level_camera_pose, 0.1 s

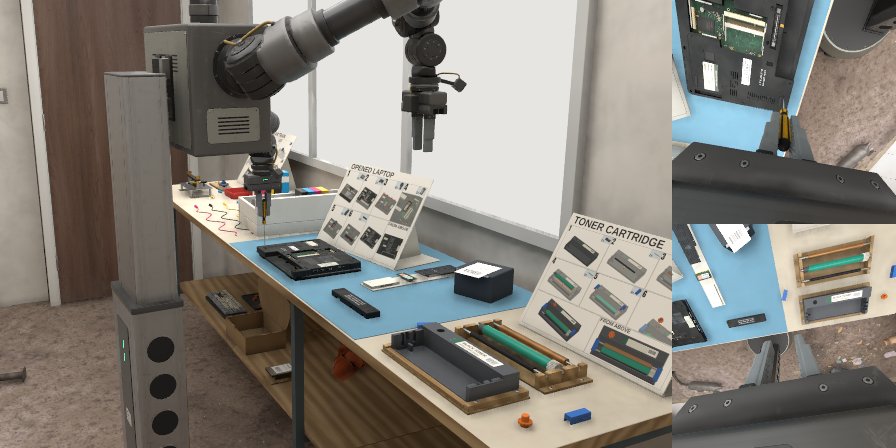R 194 216 1611, 0 100 0, 48 0 -88, 30. L -225 504 2199, 1 100 0, -90 1 -44, 14. Base. Camera 1457, 0 24 97, 100 0 0
R549554653500600500548500412030 L444626800501600500410501456014 B500500500

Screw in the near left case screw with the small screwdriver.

L444626800500600500410500456000
